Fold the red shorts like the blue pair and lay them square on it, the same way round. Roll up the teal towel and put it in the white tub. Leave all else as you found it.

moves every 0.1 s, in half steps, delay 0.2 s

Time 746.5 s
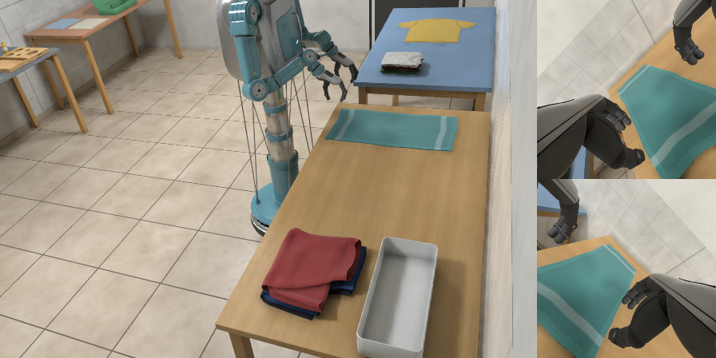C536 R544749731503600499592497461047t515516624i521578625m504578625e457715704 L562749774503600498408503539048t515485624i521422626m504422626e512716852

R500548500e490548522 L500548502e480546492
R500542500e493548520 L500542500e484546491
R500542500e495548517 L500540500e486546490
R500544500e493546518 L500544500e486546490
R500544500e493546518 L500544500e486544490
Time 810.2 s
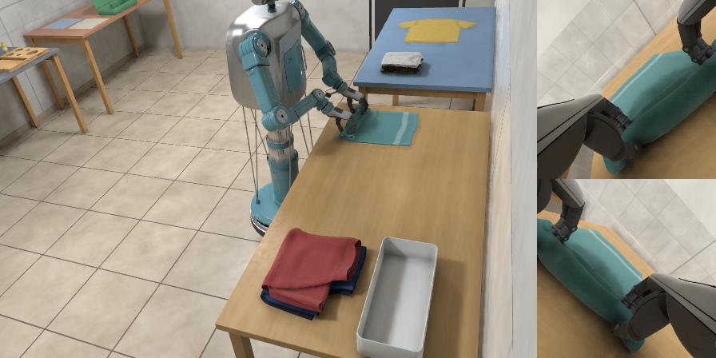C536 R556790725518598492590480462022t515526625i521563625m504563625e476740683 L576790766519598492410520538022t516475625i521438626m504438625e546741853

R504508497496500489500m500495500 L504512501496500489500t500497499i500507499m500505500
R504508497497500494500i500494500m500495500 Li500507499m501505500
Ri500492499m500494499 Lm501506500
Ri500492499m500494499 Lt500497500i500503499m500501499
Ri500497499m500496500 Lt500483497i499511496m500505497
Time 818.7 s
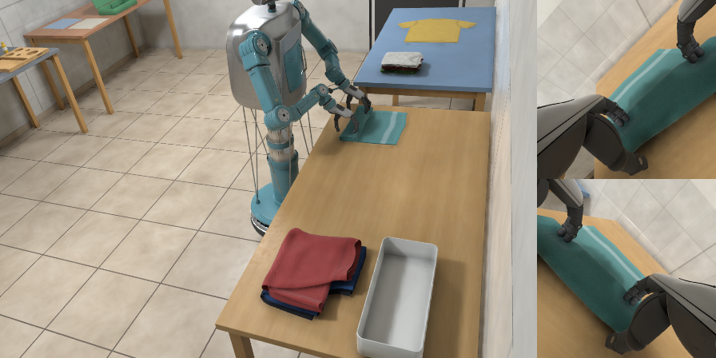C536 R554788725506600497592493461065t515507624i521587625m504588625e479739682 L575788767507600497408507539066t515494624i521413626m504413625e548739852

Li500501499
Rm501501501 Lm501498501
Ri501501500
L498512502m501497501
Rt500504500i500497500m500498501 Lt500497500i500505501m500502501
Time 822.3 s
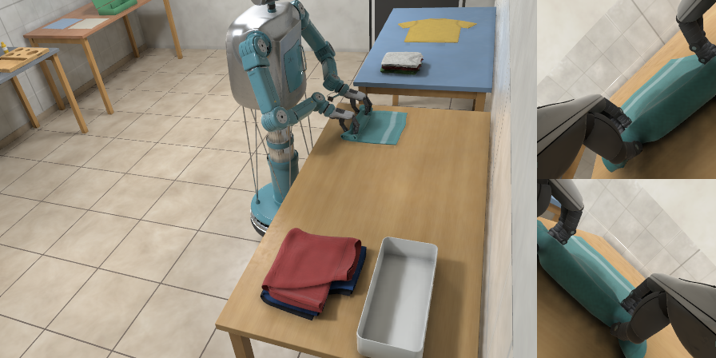C536 R562789723531594488587467463015t516525625i520553626m504556626e476741684 L582790764531594487413534537015t519473624i524445624m505443624e545741852

Lt501468487i496521491m500512496
Rt503535486i498477489m501487494 Lt502467487i498522490m501512496
R499508496501500508500i498476489m500486494 L503508506505498507500t502466487m501513496
R499500496505500517500i498476488 L503502506509498517500t502465486i497522490m501513495
R499494496508500523500t502536485i497475487m500485493e522486488 L503496506510498522500i498523490
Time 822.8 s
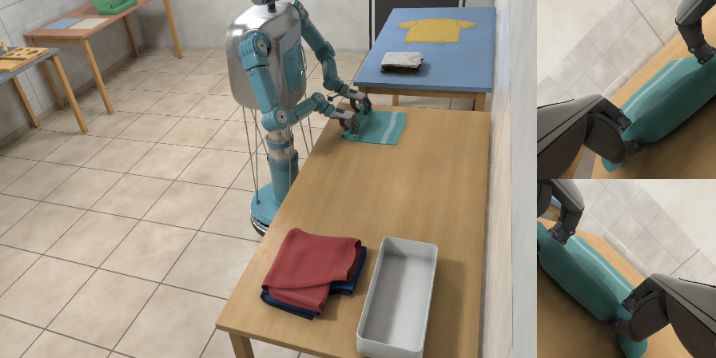C536 R562789723531594488587467463011t517528624i521552626m505556625e476741684 L582790764531594486413534537013t517473624i521446625m504444624e545741852

R500490498509500525500t502537485 L501492506511500524500t502464485i498524489m501513494
R496486499509500529500 L497488505511500528500
R490484502512500530500 L491486506514500530500t502462485i497523489m502512495
R488482502514500530500t503538484 L489484506514500532500
R489482504512500532500i497476487 L487484507514500532500i497523489e528482485
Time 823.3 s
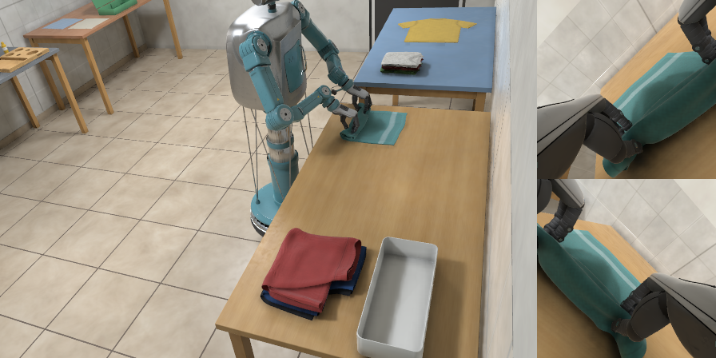C536 R560787723510599495592489462009t517527625i521550625m502552625e481738682 L581787765511599495409512539010t517474625i521448625m502449624e549739851

R489482504512500532500 L489482506512500532500t502460484m501511495
R491484504512500530500 L489482506512500532500i497523489m501511495
R489486504512500532500m503488495 L489486506514500532500t502459483m501511495
R487490505513500534500t502539484 L487490505515500534500t502458483i497523488m501511495
R487492505515500534500 L487490505515500534500
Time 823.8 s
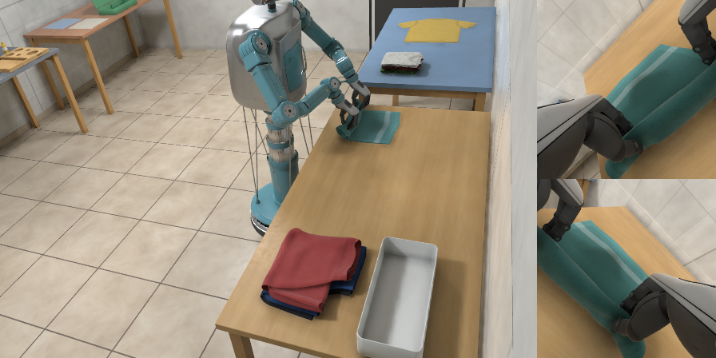C536 R556782725483598507591519462008t517527625i521549625m502551624e487735681 L576783767483598507410481539009t518475625i521450625m506451624e555736847

R487492505515500534500 L487492507515500534500
R487492505513500534500e530488507 L487494507515498534500
R487494505513500534500e530488507 L487494507513498534500i497522488
R494496501515500534500 L493496503513500534500
R502502498515500534500 L500502500515500534500
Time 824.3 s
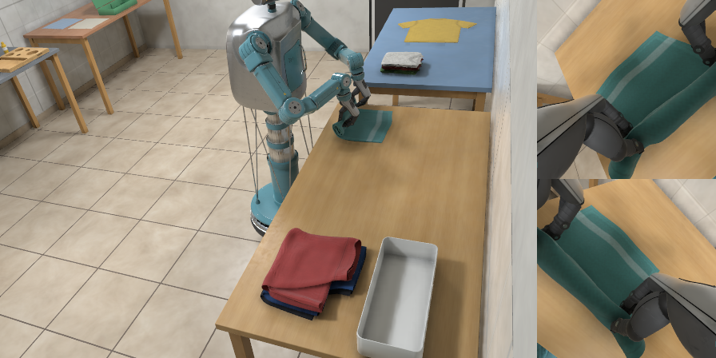C536 R552779727454587519580550466008t517526625i521549625m508550625e494733683 L571780769454587519420450533007t519475626i521452625m507453624e559734840

R507506497513500534500 L507506497514500532500
R511508496512500532500 L509506496514500532500
R513508495511500524500 L513508495509500525500
R519510492 L517510495504500511500
R521512490t502541483 L519512492
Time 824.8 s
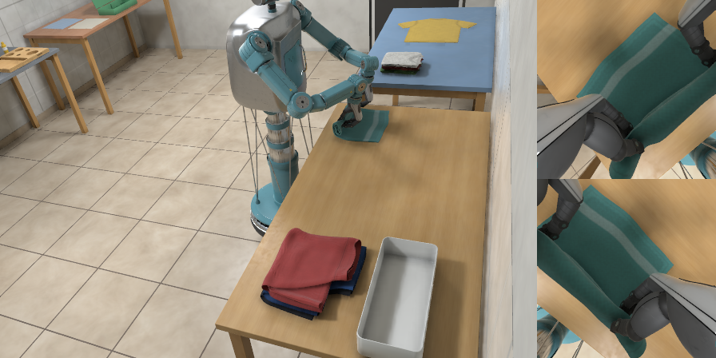C536 R552780727431566529561575474008t517526625i521548625m508550625e503730688 L571780769431566529439425526007t519475626i521452625m507454623e562731830

R522514490 L521512492
R524516489 L523516492
R524518489 L523520492
R522520490500500498500 L521520492500500498500
R521522492 L521520492
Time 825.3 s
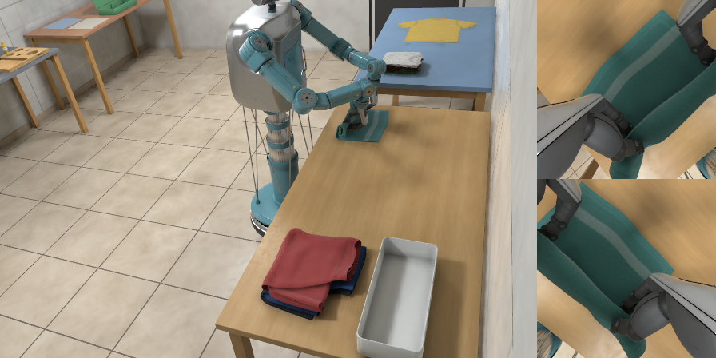C536 R558783724429564530559577475008t517526625i521548625m508550625e508728691 L577783766429564530441423525007t519475626i521452625m507454623e563729824

R515516493498500498500 L515516495500500498500
R507508497 L508508499
L502502500
hold
hold
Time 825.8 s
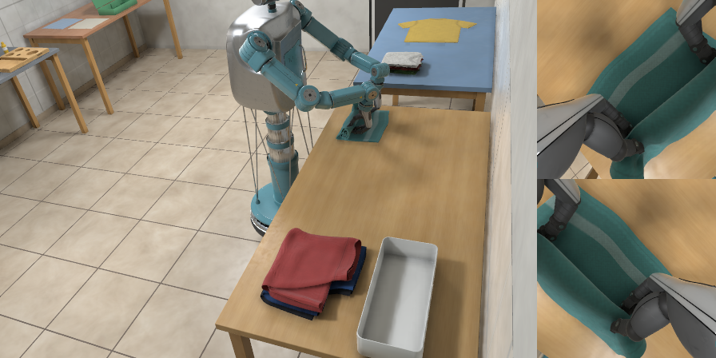C536 R562787723430565529560576474008t517526625i521548625m508550625e511726694 L580787765430565530440424525007t519475626i521452625m507454623e564728820

hold
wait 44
R502500502495500485500t502540484 L505500503493500485500i497521489
R505498503489500472500t501529490i498489495m497496497 L507498505489500472500t499469489i499510495m498501499
R505496503487500466500t499504498i500517502m498516501 L503496504485500466500t496495498i501484502m498482503
R504496499487500466500t498483500i500537502m498530501 L504496499485500466500t495516499i501465501m498462502
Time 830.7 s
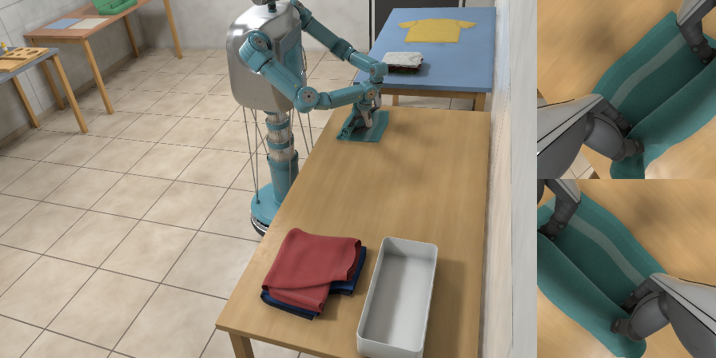C536 R562787722433568528563573473008t517526625i521548625m508550625e510727693 L581787765433569528437427527007t520475626i521452625m507454623e564728822

R504498497487500466500t499477499i501535499m498533499 L504498497486500468500t494522499i498467500m498464500e492508544
R504498499486500468500t499474499i500526497m498525497 L504498497488500470500t496525499i497470497m497473498
R504496499489500472500t500488499i500511498m499513498 L504496499489500472500t498514498i498485497m498488498
R504496499489500474500t500497500i500505499m500504500 L504498499489500474500t500503499i498490498m499494499
R506498497492500477500t500502500i500501500 L506498497490500478500t501498500m500499500
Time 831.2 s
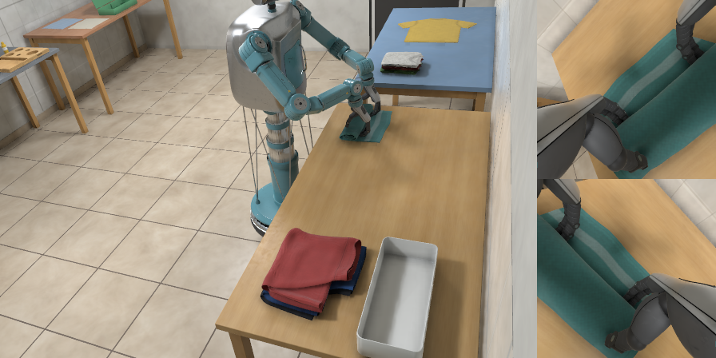C536 R564787722460590517583544465067t515505624i521587625m504587625e500731686 L583787765460590517417456535067t515495625i521414625m504413625e561732834

R506498499492500481500i500499500 L504498497492500481500i500501501m501501501
R506498499493500485500m500499500 L506498497495500485500i501504502m501502501
R506498499495498487500 L506498499495500487500t500499500i501504501
R507498497496500489500 L507498497494500489500
R506496497496500491500 L506496497496500489500
